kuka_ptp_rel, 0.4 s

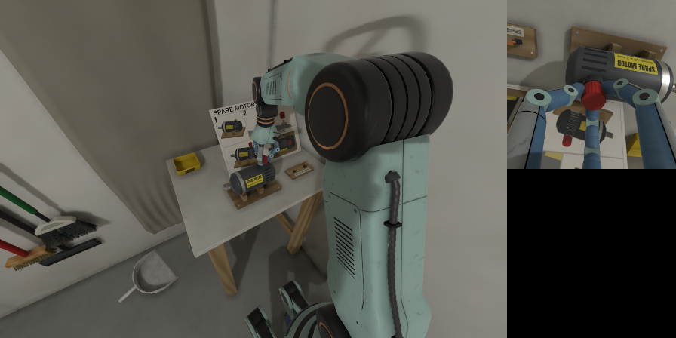R joints 17 12 87 4 70 -87, 462 -137 141, -1 0 -100, 37 93 0, 22, tips 0 -18 146, 19 11 146, -14 9 145. Torso joints 153. Base. Head -32 43. Camera 54 165 559, 62 -39 -68, -53 -85 0

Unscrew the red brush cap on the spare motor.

PTP_REL {A1 0.01, A2 -0.10, A3 0.15, A4 -0.12, A5 -0.22, A6 -47.04}
GRIP(23.5)
SET_index({index_x 0.0, index_y -1.0, index_z -1.0})
SET_base({forward 0.3, left 0.2, turn_left 0.04})
